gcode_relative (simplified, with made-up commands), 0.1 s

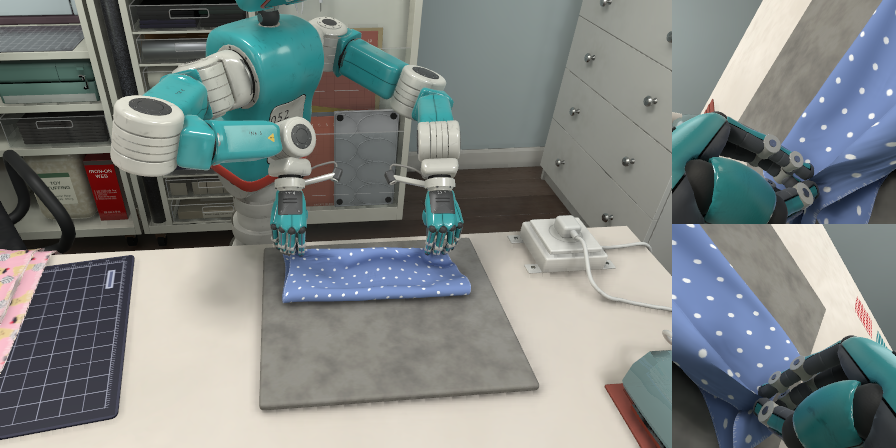R 309 -203 50, 2 -2 -100, 66 -75 3, 0, tips 11 24 81, 14 33 82, 2 28 82, -8 29 80, -18 30 72. L 463 -78 51, 6 -7 -100, -65 75 -10, 0, tips 11 -20 81, 16 -28 81, 4 -27 82, -8 -28 80, -17 -30 72. Camera 751 -650 551, -52 62 -59, 77 64 1

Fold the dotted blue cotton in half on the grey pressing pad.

T1 G91 G1 X0.5 Y-1.1 Z-6.2 A0.2 B0.0 C-0.2 S0.0
T2 G91 G1 X0.9 Y-1.2 Z-6.1 A0.7 B0.6 C-0.2 S0.0
